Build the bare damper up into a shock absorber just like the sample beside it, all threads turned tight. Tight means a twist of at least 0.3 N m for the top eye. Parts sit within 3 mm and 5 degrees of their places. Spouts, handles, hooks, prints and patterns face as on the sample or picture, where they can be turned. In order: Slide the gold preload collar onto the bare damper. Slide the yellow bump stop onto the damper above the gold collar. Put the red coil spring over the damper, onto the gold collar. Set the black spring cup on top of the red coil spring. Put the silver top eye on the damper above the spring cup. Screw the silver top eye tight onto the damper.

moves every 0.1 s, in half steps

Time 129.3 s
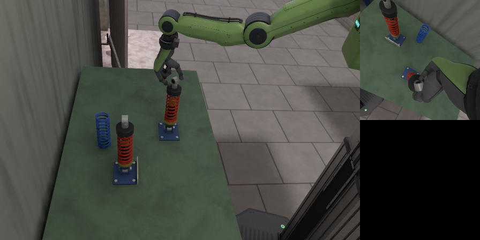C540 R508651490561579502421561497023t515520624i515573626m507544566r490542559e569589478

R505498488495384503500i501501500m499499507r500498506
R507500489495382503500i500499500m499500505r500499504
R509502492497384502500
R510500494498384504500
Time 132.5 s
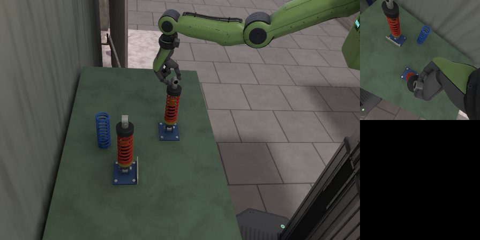C540 R508651490560580505420560494012t514527624i519563625m506544566r490542558e568588478

R506502510502560499500t506528490i501473489m500501499r500500499
R507502508503560498500t508528490i500472488
R507502508503558498500t509530489i499472487m500501498
R510502508502554499500t510531488i500471486r500500499
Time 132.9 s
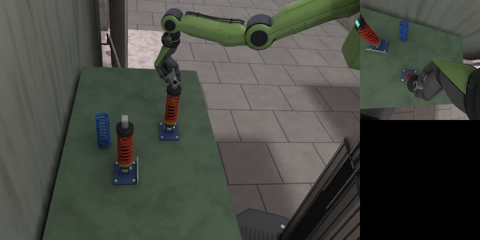C540 R508651491555581478427559534012t513527624i518562625m506545564r490542558e571591479

R509502507501534497500t510532487
Rt509533486i504470486r500501499
Rt505534486m500500499
R505502497499502498500t500533486
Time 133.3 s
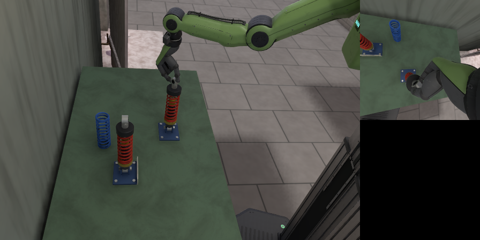C540 R508651492552581473431559541011t523528624i515562625m506545563r490543557e572592480

hold
hold
R504502500501524497500t496532487i506469486r500500499
R507502500501548497500
